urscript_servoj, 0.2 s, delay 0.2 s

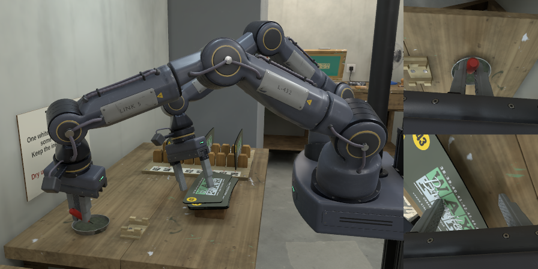R joints -46 68 -21 68 20 69 141, 436 144 41, -29 13 -95, 86 -40 -32, 84. L joints 10 59 -35 44 28 75 54, 627 399 57, 10 -26 -96, 99 -1 10, 12. Torso joints 471. Base. Camera 227 1068 415, 20 -95 -24, -98 -20 -1
servoj([-0.8029, 1.1815, -0.3608, 1.1844, 0.3553, 1.1970, 2.4549]) # right
rq_move(60) # right
servoj([0.1735, 1.0276, -0.6048, 0.7754, 0.4956, 1.3145, 0.9481]) # left
rq_move(228) # left
set_torso([0.471])
set_base([0.000, 0.000, 0.0000])

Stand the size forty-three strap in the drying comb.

servoj([-0.7831, 1.2091, -0.3659, 1.1239, 0.3488, 1.2235, 2.4535]) # right
servoj([0.1770, 1.0286, -0.6031, 0.7758, 0.4978, 1.3144, 0.9501]) # left
rq_move(254) # left
set_base([0.000, 0.000, -0.0001])
